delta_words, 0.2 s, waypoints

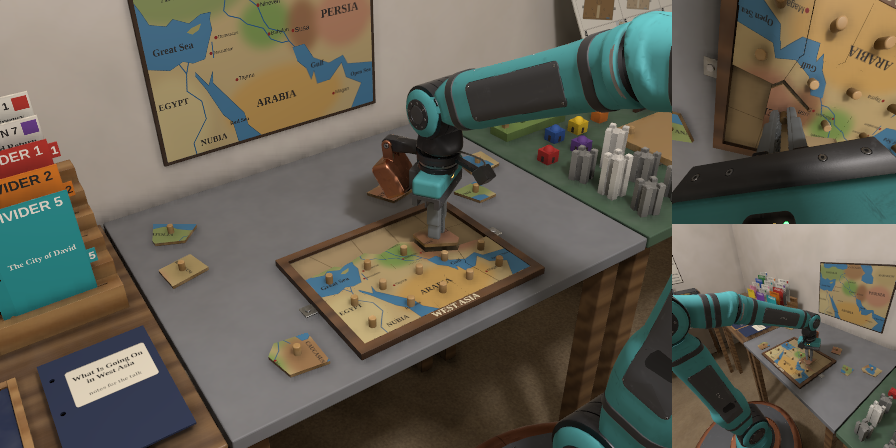R 134 662 977, 0 100 0, -46 0 -89, 10. Camera 702, -3 55 83, 100 6 0

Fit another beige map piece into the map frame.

R right 1 down 9 near 1 close 10
